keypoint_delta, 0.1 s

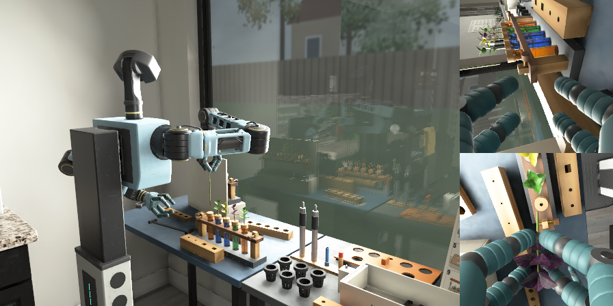R -90 335 1511, 0 100 1, -84 0 -54, 2, tips 19 -8 131, 19 10 130, -19 12 131, -19 -12 131. L -286 542 1598, 86 24 -44, -18 97 19, 30, tips 19 23 131, 19 -23 131, -19 -23 131, -19 23 131. Base. Camera 673, 0 18 98, 100 2 0

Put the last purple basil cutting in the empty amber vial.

R496500489494501497506501497t499507497i500489495m500486494r500513494 L500500500499504501501496499t500500499i500500500m500499500r500500500
